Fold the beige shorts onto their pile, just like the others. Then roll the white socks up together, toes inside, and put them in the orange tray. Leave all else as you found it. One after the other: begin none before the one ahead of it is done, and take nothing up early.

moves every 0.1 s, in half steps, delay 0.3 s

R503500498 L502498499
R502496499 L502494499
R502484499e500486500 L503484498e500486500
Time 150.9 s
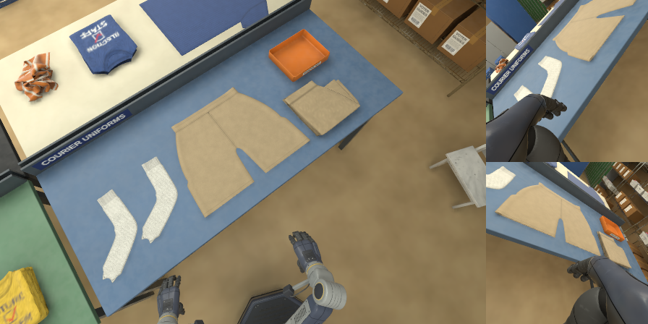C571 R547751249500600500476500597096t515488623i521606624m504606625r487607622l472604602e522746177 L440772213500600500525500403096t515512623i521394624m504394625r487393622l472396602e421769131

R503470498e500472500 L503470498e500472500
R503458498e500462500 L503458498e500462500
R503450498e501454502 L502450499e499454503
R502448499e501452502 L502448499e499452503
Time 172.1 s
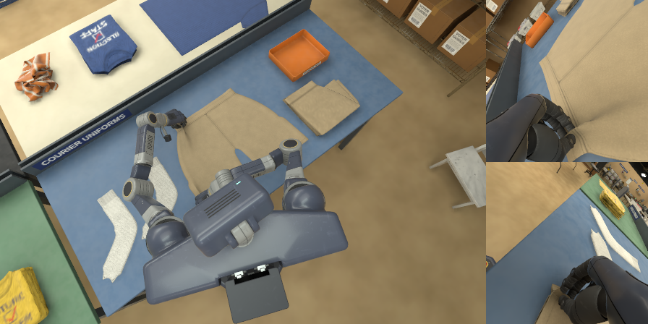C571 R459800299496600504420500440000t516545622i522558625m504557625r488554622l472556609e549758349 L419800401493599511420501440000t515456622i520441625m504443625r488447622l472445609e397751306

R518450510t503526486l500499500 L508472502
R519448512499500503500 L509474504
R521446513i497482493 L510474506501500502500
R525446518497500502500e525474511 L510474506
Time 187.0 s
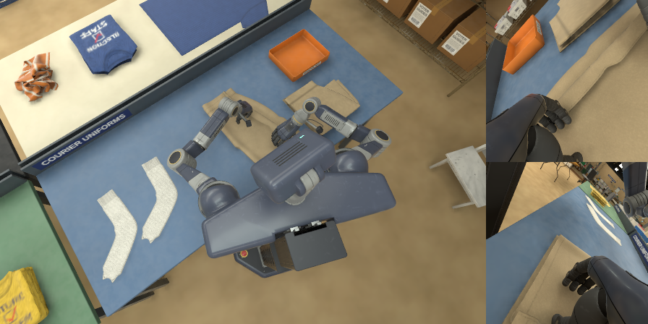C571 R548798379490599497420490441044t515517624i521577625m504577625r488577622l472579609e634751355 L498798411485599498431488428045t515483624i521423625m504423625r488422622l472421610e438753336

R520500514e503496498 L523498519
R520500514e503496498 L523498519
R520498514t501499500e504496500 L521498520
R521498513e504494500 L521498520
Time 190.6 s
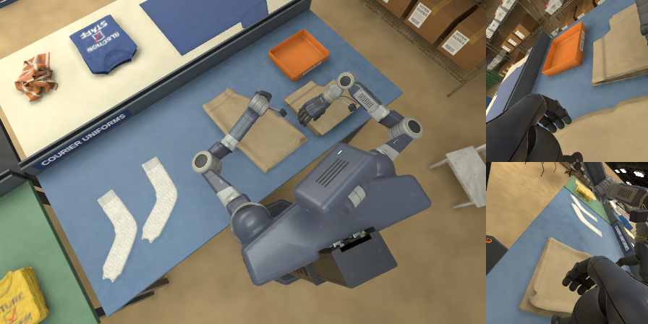C571 R577771390492600495414491449045t515517624i521577625m504577625r488577622l472579609e661735361 L524774407491600503471500404045t515483624i521423625m504423625r488422622l472421610e472740320

B468457539
B472464534
B477471527
B484480519
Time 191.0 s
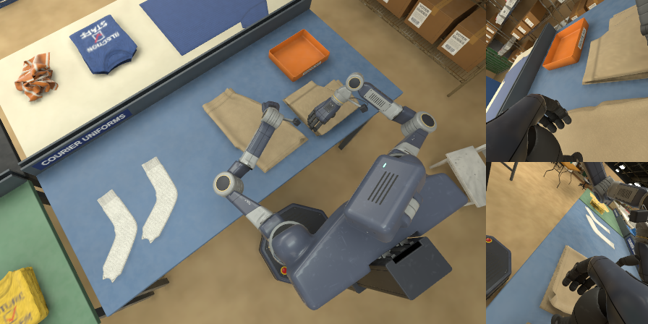C571 R588771386493600494422490438045t515517624i521577625m504577625r488577622l472579609e674735368 L533774395490600502484500401045t515483624i521423625m504423625r488422622l472421610e492740302

B491489510
hold
hold
hold
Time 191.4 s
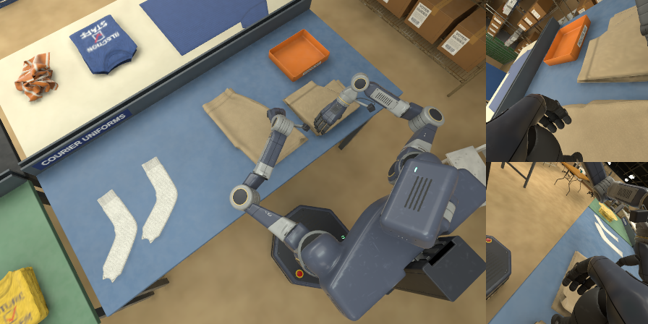C571 R593771383493600493427490433045t515517624i521577625m504577625r488577622l472579609e679735372 L537774389490599501491500400045t515483624i521423625m504423625r488422622l472421610e501740295

hold
hold
hold
hold
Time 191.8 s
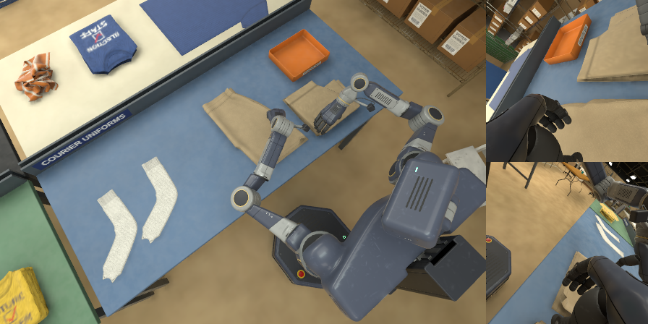C571 R592772383494600493427491432045t515517624i521577625m504577625r488577622l472579609e679735372 L537774388491600501492500400045t515483624i521423625m504423625r488422622l472421610e502740294

hold
R495498499500508500500t500497500i500503500m500503500r500503500l500503500 L490498494501498497500t500504500i500497500m500497500r500497500l500496500
R491498501501516497500t500488500i500512500m500512500r500511500l500512499 L482498490501494497500t500512500i500488500m500488500r500488500l501491500
R488498503501520497500t500488500i500512500m500512500r500512500l500512499 L477498488501492497500
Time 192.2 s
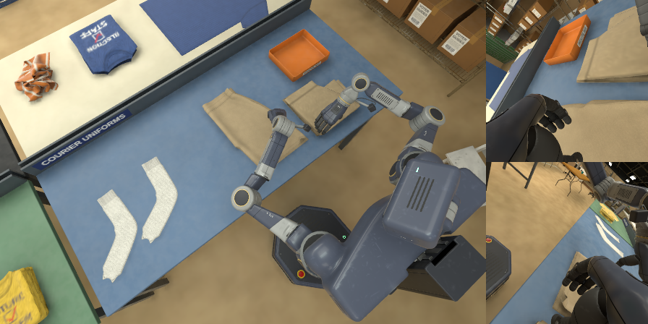C571 R593771383493600493427491432045t515517624i521577625m504577625r488577622l472579609e680735372 L538774388490600501492500400045t515483624i521423625m504423625r488422622l472421610e502740295

R486500504501522497500 L475500489501492497500
R484500505501524497500t500496500 L471500489501492497500i500497500l500496499
R481500507501526497500 L471500489500492496500
R476500507501528497500e498492504 L470500488500492496500t500501500
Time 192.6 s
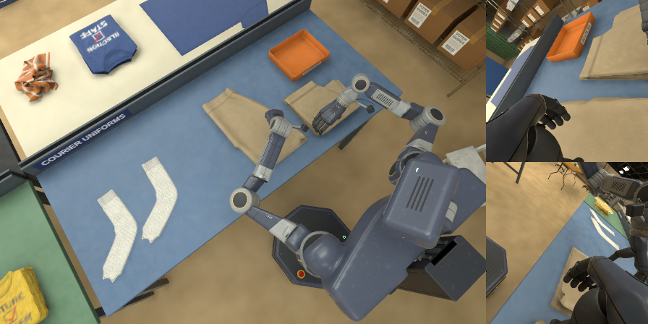C571 R591771384494600494421492440063t515508625i521586626m504586625r487586622l472590609e680735371 L534774387492600501495501400063t515492624i521414625m504414625r488413622l473412610e501740293

R475502508501528497500e500486504 L467502487501490497500
R473502509501528497500 L468502489501490497500
R471502510501530497500 L466502490500490496500
R468502512501530497500 L464504491500490496500
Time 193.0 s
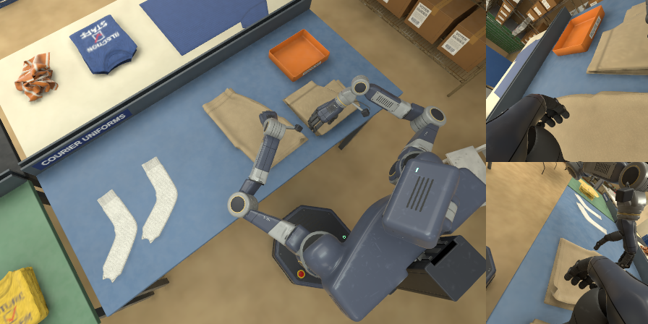C571 R587772387496600495409494459070t515504625i521589625m504589625r487590622l472592608e681733372 L527774385495600501503501400069t515496624i521411625m504411625r488411622l473409609e498742288

R464504514502530499500 L463504489501488497500
R461506513502532499500 L464504491501488497500e492500486
R460506514499532498500 L464504491501488497500e492498486
R458506515499532498500 L463506492501488497500
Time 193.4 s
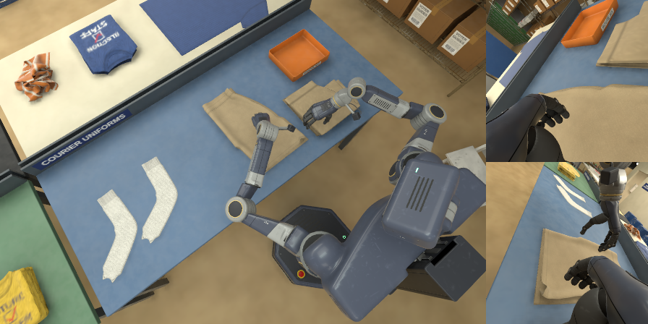C571 R580773390497600496402496481070t515504625i521589625m504589625r487590622l472592608e678732374 L520775383498600500510501401070t515496624i521411625m504411625r488411622l473409609e497744285

R456506519502532499500 L464508493501488497500
R454508520502532499500e466478520 L465508495501488497500
R453510518501532497500 L466506494501488497500
R453510518501530497500 L467508496501488497500
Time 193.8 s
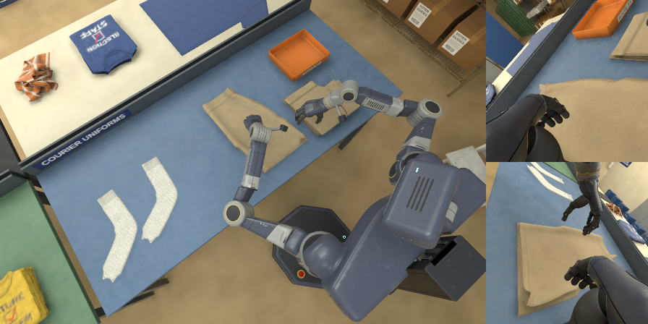C571 R571775394498600496400498505070t515504625i521589625m504589625r487590622l472592608e672729377 L512777382500600501520501402070t515496624i521411625m504411625r488411622l473409609e495744282

R453508518502530499500 L467508496501488497500
R454510520500530500500 L470510497500488500500
R454510520500528500500e448490514 L471510498500490500500
R454512520502526499500 L473510497500490500500
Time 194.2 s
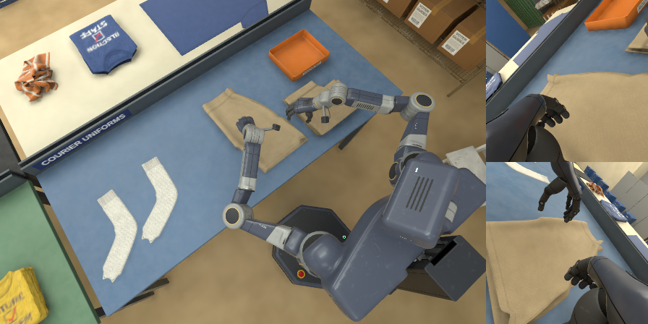C571 R561777399499600497404500528070t515504625i521589625m504589625r487590622l472592608e662724382 L504779382502600501529500404070t515496624i521411625m504411625r488411622l473409609e495745280

R456512519502526499500 L473510497500490500500
R455516517500524500500 L477514500502490499500
R455520517501522502500 L479518500502490499500
R456526519503522501500 L479522500500490500500
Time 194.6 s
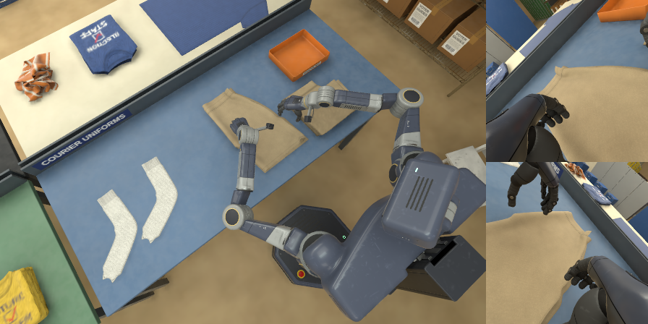C571 R551779403499600497411500545070t515504625i521589625m504589625r487590622l472592608e654723384 L499781382502600501535500406070t515496624i521411625m504411625r488411622l473409609e495746280

R454528520502520499500e439508499 L480524502500492500500e503500505
R456528519500518500500e438506497 L483526503500492500500
R459528517501516502500 L485526502500492500500
R462528515501514502500 L488524503501494502500
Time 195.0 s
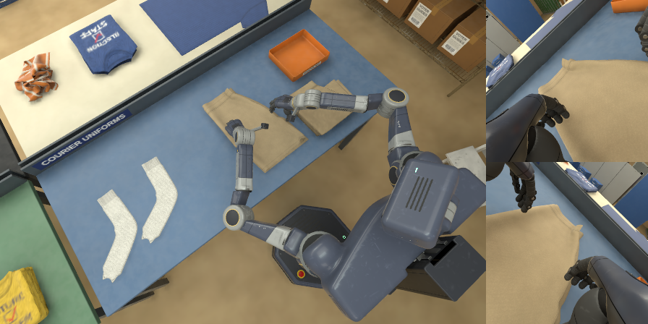C571 R541784408498600498420500560070t515504625i521589625m504589625r487590622l472592608e642725385 L493785382503600502542500409070t515496624i521411625m504411625r488411622l473409609e495747280

R469522514501512502500 L489520502501494502500
R481512507 L496512500
R494502501502502499500
R502498499
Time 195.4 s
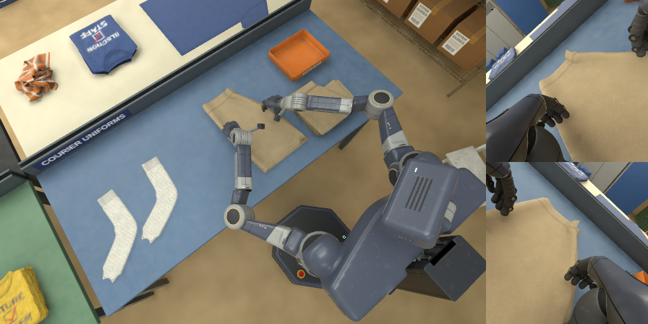C571 R531791413498600497429500571070t515504625i521589625m504589625r487590622l472592608e628728384 L489792383503600502548500412070t515496624i521411625m504411625r488411622l473409609e497749280

hold
L501498497
hold
R501510497 L502510499
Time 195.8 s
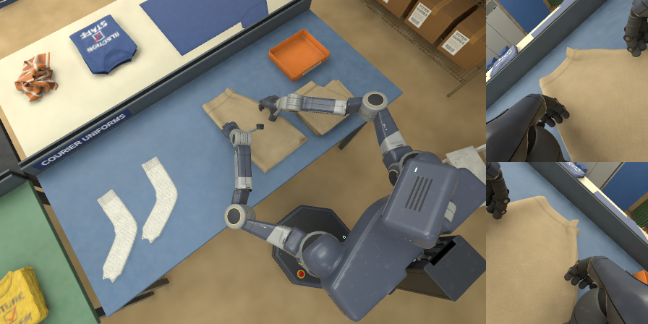C571 R529792414498600498431500572070t515504625i521589625m504589625r487590622l472592608e626728383 L489793383503600502549500413070t515496624i521411625m504411625r488411622l473409609e497749280

R500530496 L505528501
R500538496 L509536504
R499528498 L506532503
R501510497 L504514500
L503498498
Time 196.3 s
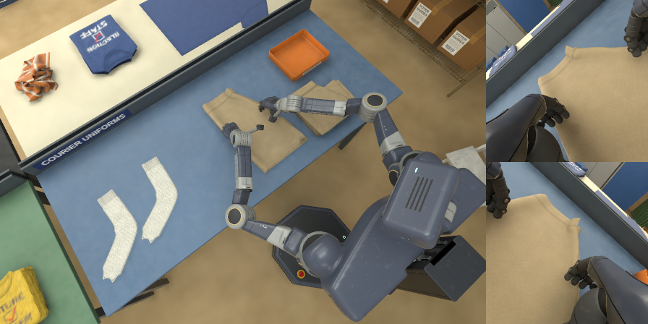C571 R529797413498600498431500572070t515504625i521589625m504589625r487590622l472592608e625731383 L489797384503600502549500413070t515496624i521411625m504411625r488411622l473409609e498751281

R501498497
R502504499 L502502499
R502508499 L502504499
R502508499 L502506499
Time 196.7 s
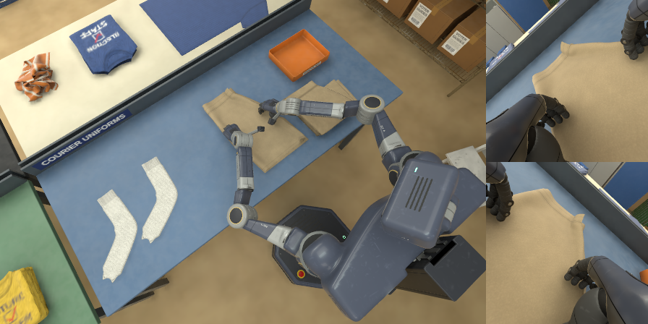C571 R529799413498600498431500572070t515504625i521589625m504589625r487590622l472592608e625732382 L490799384503600502549500413070t515496624i521411625m504411625r488410622l473409609e499752281

R501508497 L501506497
R501508497
R501510497 L502506499
Rt500501500 Lm500500501
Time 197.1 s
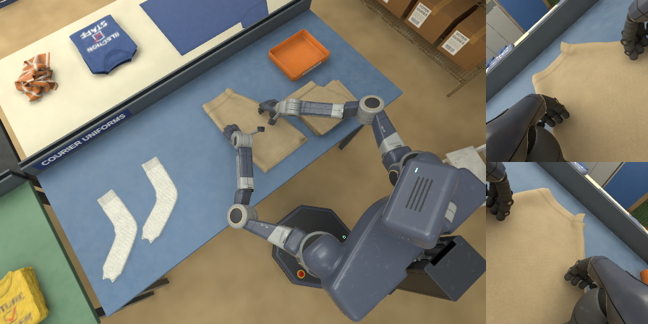C571 R529800413498600498431500572070t515504625i521589625m504589625r487590622l472592608e625733382 L490800384502600502549501413070t515496624i521411625m504411625r488410622l473409609e499752281

Rt500505500i500498500m500499500r500493500l500494501 L502506499t500495500i500502500m500501500r500506500l500505501
Rt501514500i500493500m500496500 Lt500490500i500505500m500502500l500505501
Rt501524499i500488500m500494500l500495500 L501508497t501484500i500508500m500504500l500504500
Rt501525498i500488500m500493500r500497500l500497500 L501508497r500504500l499501499
R503508498t502524497i500487499m500490500r500495500l500495500 Lt501485499i500509500m501506500r500505500l499501498
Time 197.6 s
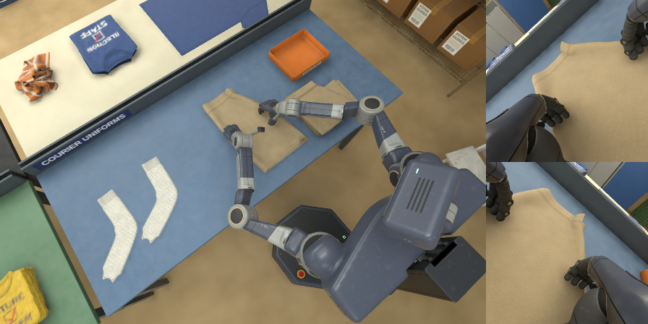C571 R529800413498600499431499572069t515504624i521588625m504588625r488587622l472588609e625733382 L490800384502600503549501413068t515495624i521411625m504411625r488413622l473413610e499752281

Rt501513498i500490499m500490500r500491500l500491500 Lt500491499m501506500r500506500l499502498
Rt500505499i500493499m500493500r500493500l500493500 Lt500495499m500506500r500506500l499503498
Rt499493501i500501500m500499500r500499500l500499500 Li500504500m500505500r500507500l499504499
Rt499485502i500507501m500504501r500506500l500506500 Lt500500501
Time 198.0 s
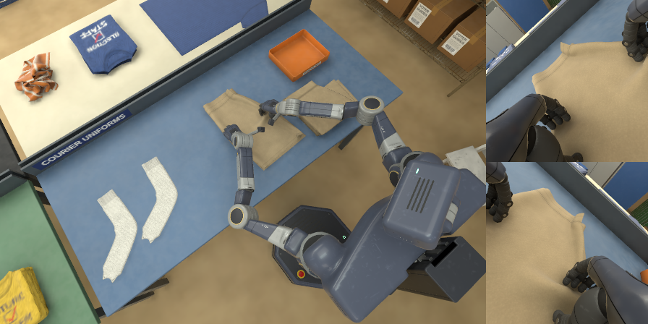C571 R529800413498600498431500572039t516526623i521577625m504582625r488582622l472583609e625733382 L490800384502600503549501413051t515483624i521418625m504414625r488417622l473418611e499752281

Rt499482502i500509501m500505501r500507500 Lt500501501i500502500r500504500l500503500
Rt499483501i500509500m500505501l500505500 Lt500502501m500503501r500503500
Rt500486500i500508500m500505501 Lt500501500r500503500l500502500
Rt500489500 Lt500502500l500502500
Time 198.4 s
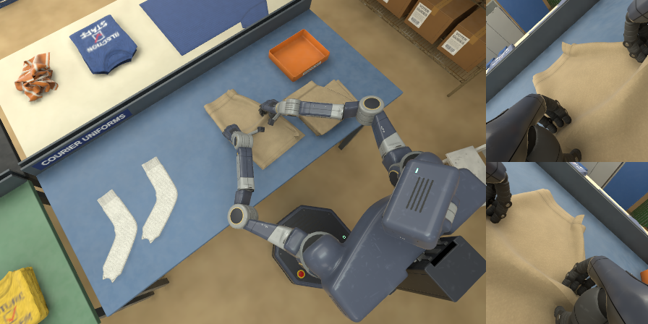C571 R529800413498600499430499572038t515523624i521575625m504578625r488579622l472581609e625733382 L490800385502600503549501413042t515479624i521422625m504420625r488425622l472423609e499752281

Rt500491500i500504500m500504501 Lm500503500
Rt500504500i500499500m500500501r500494500l500494500 Lm500502500
Rt500516499i500493500m500497500 Lt500503500i500499500m500501500r500497500l500497500
R502510496t501528496i500487499m500494499 Lt500505500i500498500m500499500r500494500l500493500
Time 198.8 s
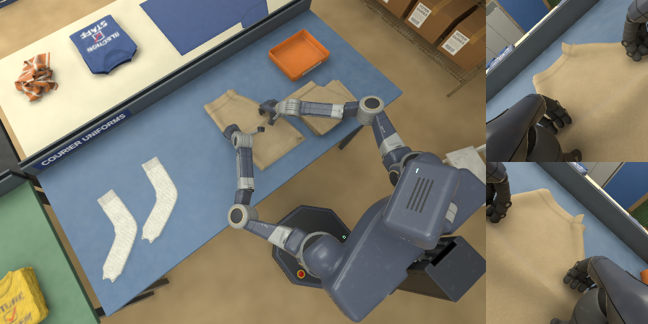C571 R529800413498600498431499572058t515509624i521583625m504581625r488582622l472584609e625733382 L490800385502600503549501413042t515479624i521423625m504421625r488427622l472426609e499752281

Rt502535492i500483498m500491499 Lt500506500r500493500l500493500
Rt502523495m500492499r500496500l501497500 Lt500506501i500498500r499494500l500495500
R503508498t501507499i500493499m500494500r500493500l501493500 Lr499496499
R503508498t500496502r500495500l500495500 Lt500498500i500501500r500505500l500505500
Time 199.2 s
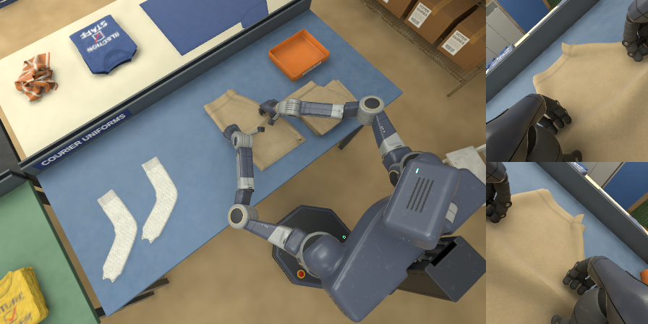C571 R529800413498600499431499572036t515526623i521576625m504578624r488577622l472579609e625733382 L490800385502600503549501413045t515482624i521422625m504421625r488424622l472421609e499752281

Rt499488504i500502501m500501501r500500499l500499500 Lt500491499i500504500m500502500r500506500
Rt498481504i500507501m500504501r500505500l500505500 Lt501485498i500507499m500503500
Rt498480503i500508501m500505501r500506500l500506500 Lt501483497i500508499m500504499
Rt499482502i500509501m500505501 Lt501489498i500507499m500504500r500503500l500502500
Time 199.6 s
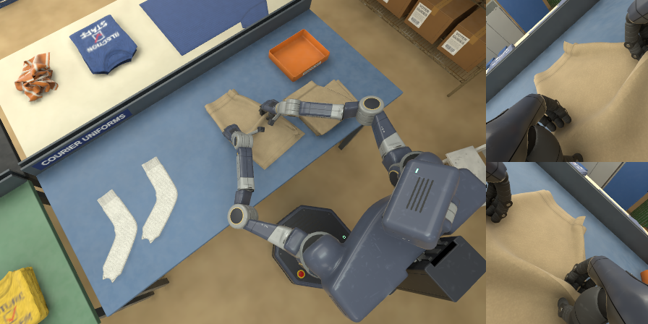C571 R528801413497600499430499572016t517539620i521569624m504572624r488571622l473573609e625733382 L490800385502600503549501413048t515484624i521422625m504420625r487421621l472419609e499752281

Rt499485502i500507501m500504502 L501508497t500497500i500504500m500504500r500504500l500504500
Rt499488502i500506501m500504502 L501508497t500502501i500502500r500504500
Rt499490501 Lt500503501r500503500l500503500
R503510498t500503500i500499500m500501500r500494500l500494500 Lt500503501i500500501
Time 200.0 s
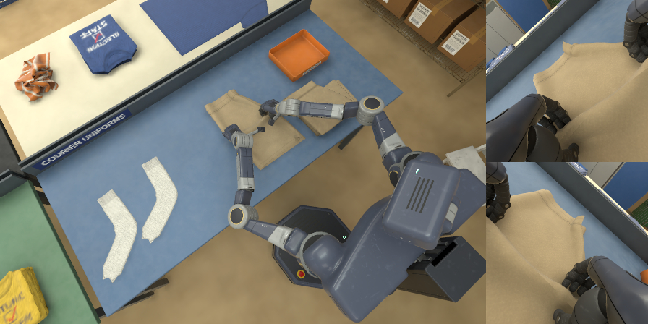C571 R529800413497600499430499572037t515522623i521574625m504575624r488577622l472578609e625733382 L490800385502600503549501413029t516470622i521428625m504423624r488426622l472424609e499752281

R503510498t501514498i500494499m500498499 Lt500506501i500499500r500499500l500499500
Rt501523496i500489498m500495499 L501510495t499508502i500497501m500501501r500496500l500496500
R503508498t502529493i500486498m500493499 Lt499509501l501495500
Rt501518495r500498500l500498500 Lt499508501i500497501r500496500
